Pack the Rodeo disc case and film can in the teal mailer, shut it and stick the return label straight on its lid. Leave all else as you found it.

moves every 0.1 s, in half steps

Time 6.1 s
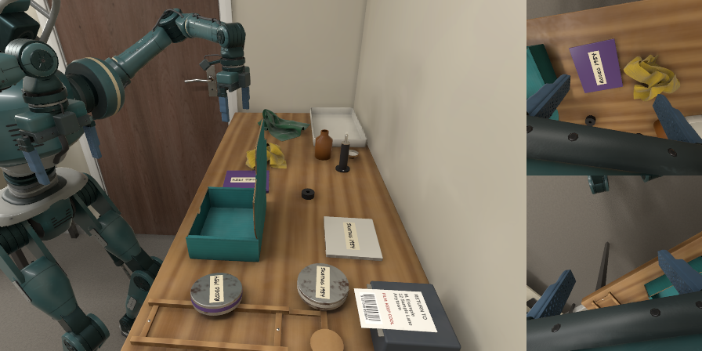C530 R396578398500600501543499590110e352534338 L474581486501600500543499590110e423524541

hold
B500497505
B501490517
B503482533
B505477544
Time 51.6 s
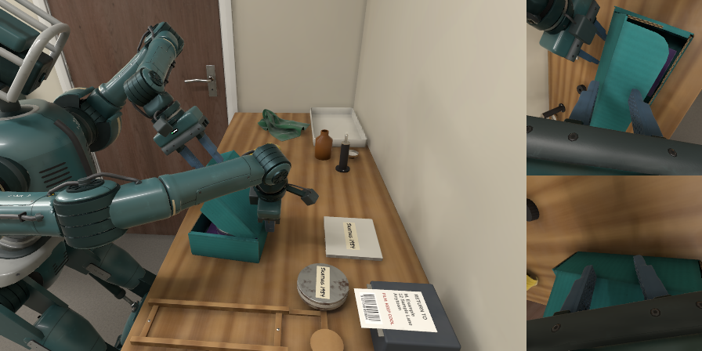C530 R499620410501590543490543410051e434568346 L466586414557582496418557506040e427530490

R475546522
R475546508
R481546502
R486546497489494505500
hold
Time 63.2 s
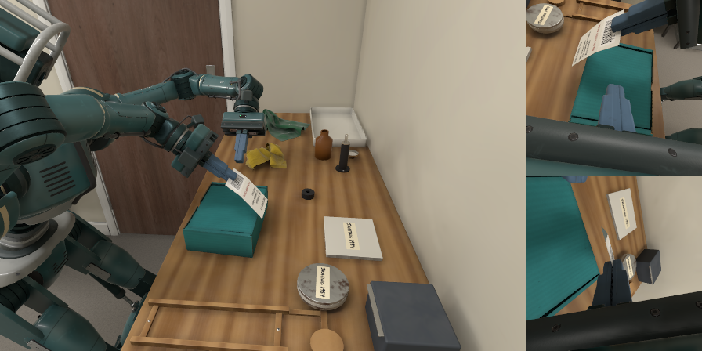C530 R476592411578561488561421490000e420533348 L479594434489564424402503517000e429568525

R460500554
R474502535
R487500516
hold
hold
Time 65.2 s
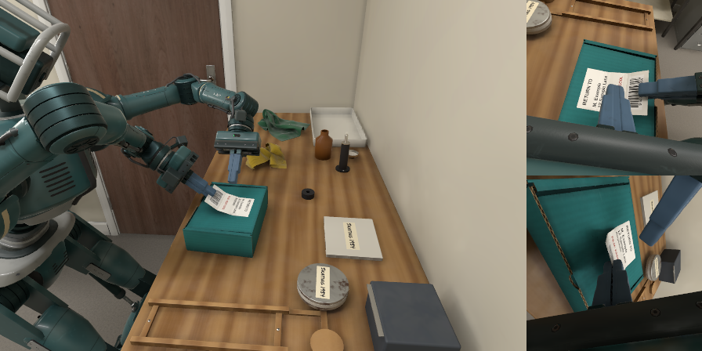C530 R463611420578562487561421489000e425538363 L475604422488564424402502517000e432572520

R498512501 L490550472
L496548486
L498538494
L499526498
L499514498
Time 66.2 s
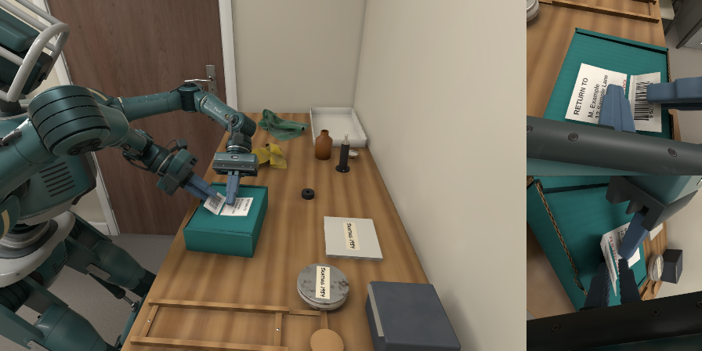C530 R462612420578562487561421490013e426539363 L473615417488564424402503518000e434577518

R486488502
R472476501500500500487e486478504
R479480481
R495492459
R515504437
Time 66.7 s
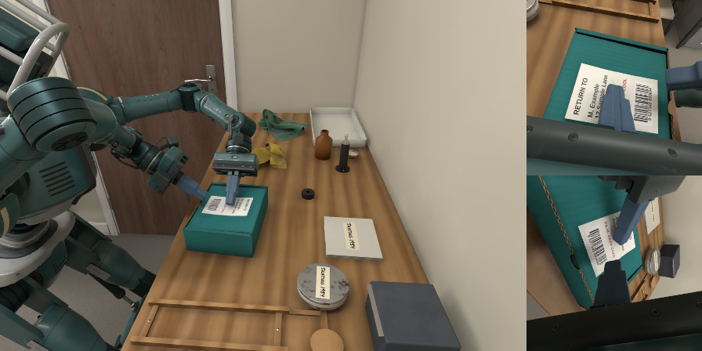C530 R459609414578561487561421490000e423535359 L473615417488564424402503518000e434577518

R524514429
R520526446
R512532471
R506532489
R503528497
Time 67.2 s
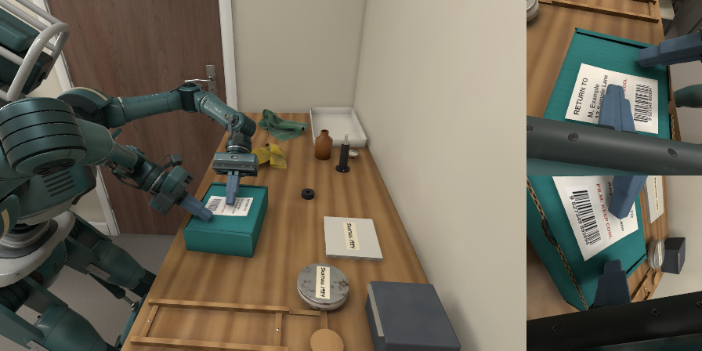C530 R462616404578562487561421490000e424539349 L473615417488564424402503518000e434577518

R500518500
hold
hold
L478508505e492492512
L456508508e484490524
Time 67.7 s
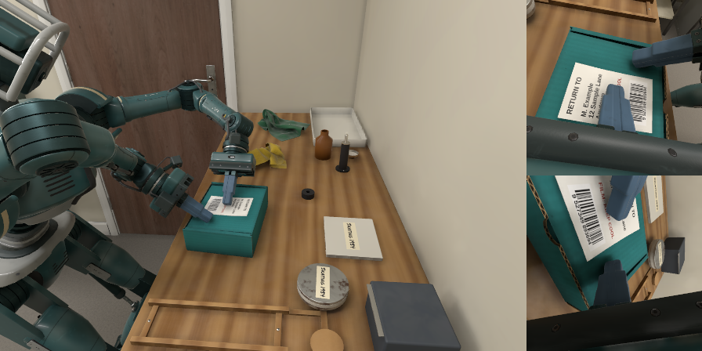C530 R462616404579560487560420490000e425540350 L470615418488564424402503518000e433576519

L447506503e482488525
Re498498505 L454504494
L482504479
L515502470
L543502473
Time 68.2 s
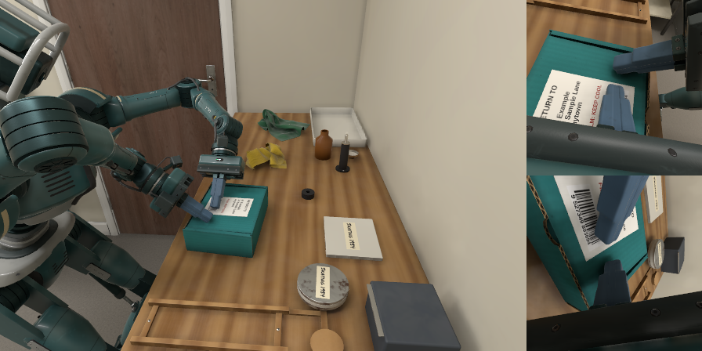C530 R462616404579560486559420490000e424539350 L466615413488564425402502518000e433574520

L559502481
L564502488
L562502493
L551502513
L533504536
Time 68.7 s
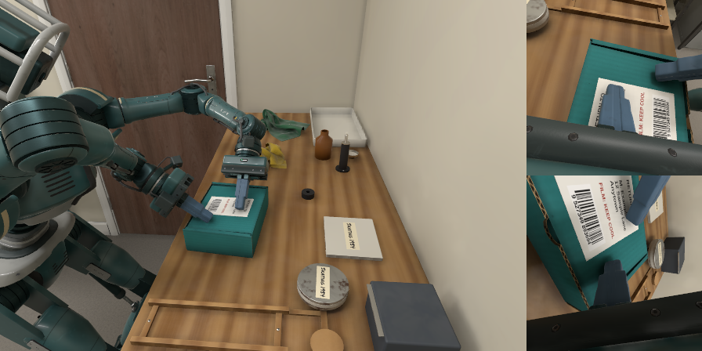C530 R462616404579560486559420489000e424539350 L480614413487564425402502518000e438576511

L516504552
L501504554
L473506538
L449506522
L437506516
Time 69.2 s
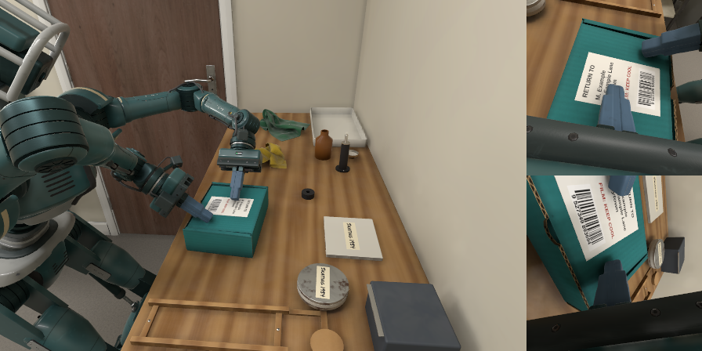C530 R462616404579560486559420490000e424539350 L474615423488564424402503518000e433577520

L438506513e473490538
L446504512
L458504509
L476504506
hold
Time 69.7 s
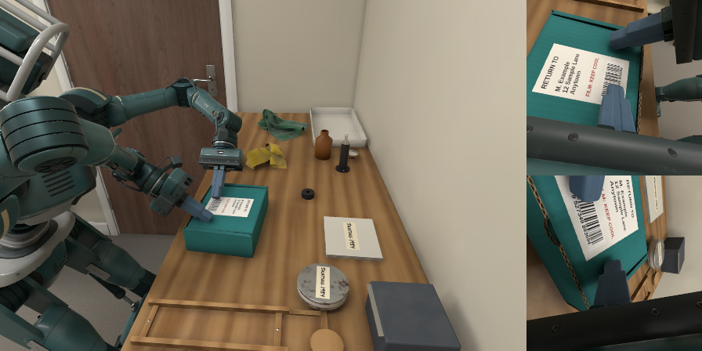C530 R462616404579560486559420490000e424539350 L463615425488564424402503518000e427576528

hold
hold
R500484500 L500484504
R499458494500500504540 L503464512500500500540
R497438468500500500540 L511446530500500500540
R492436440500500500540 L518444551500500500540
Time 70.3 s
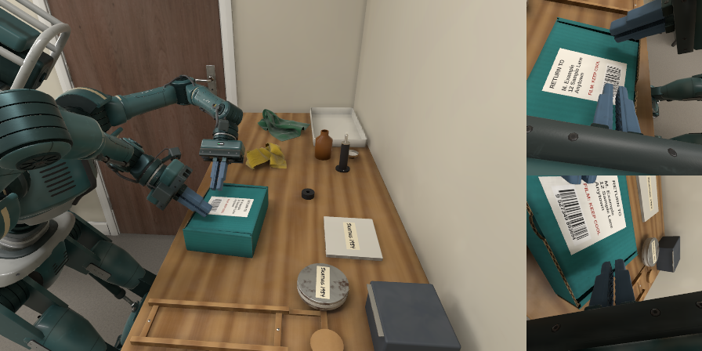C530 R462608401578561486560421490009e420534344 L464608428488564424402502518010e426574530

R491444419500500500540 L525448563500500500540
R492454410500500500540e430486397 L527452569500500500540
R491458408500502500540 L526458567500500500540
R491462417500502500540 L523464560500500500540
R494472435498500501540 L517472545500500500540e492484506
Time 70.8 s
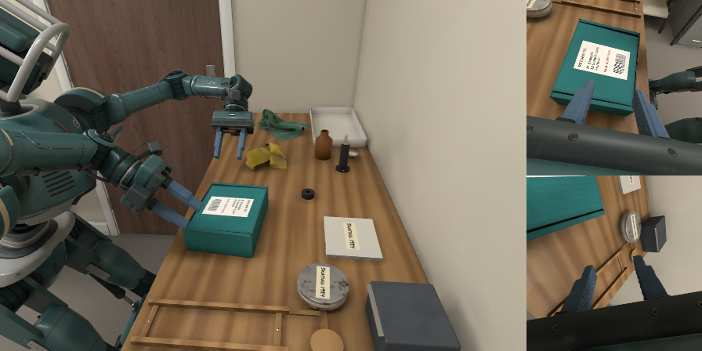C530 R460595378578561486560421489054e401532317 L471596446488564424402502517055e420571535

R496482456498500501536 L513482529500500500535e496486502
R498490479 L506492515e500498500
R499498494
hold
hold
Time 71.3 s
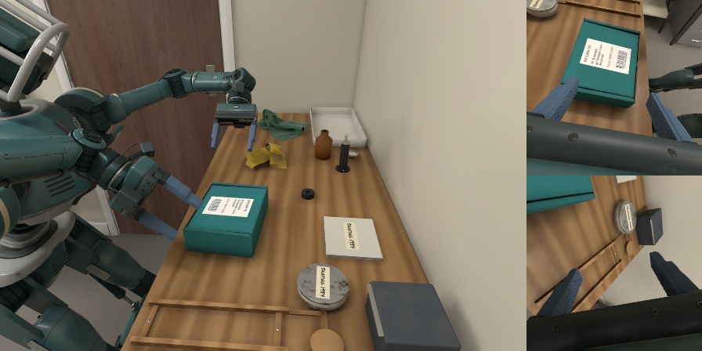C530 R459592372578561486561421490090e395534311 L473593450488564424402502517090e419570535

L500500500
hold
hold
hold
hold
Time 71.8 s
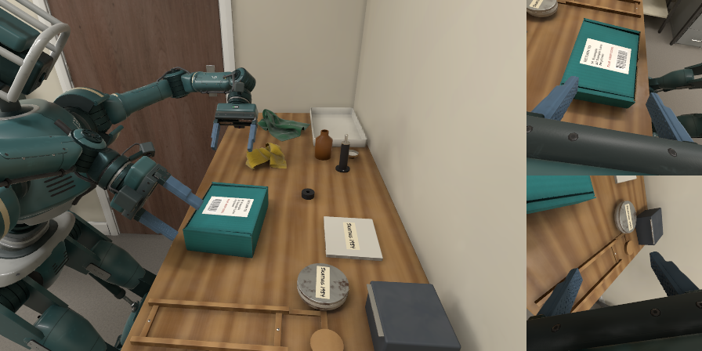C530 R459592372578561486561421490090e395534311 L473593450488564424402502517090e419570535

hold
hold
hold
hold
hold
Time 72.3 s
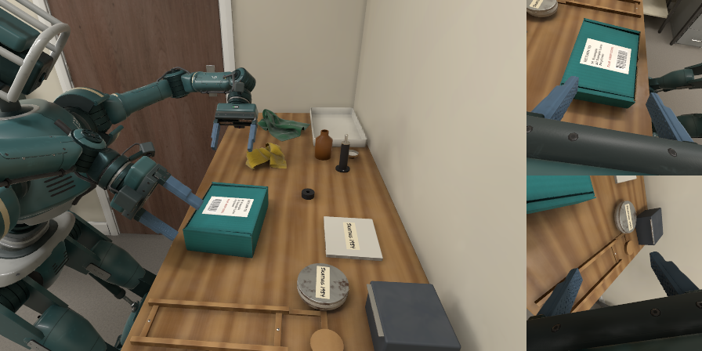C530 R459592372578561486561421490090e395534311 L473593450488564424402502517090e419570535

done
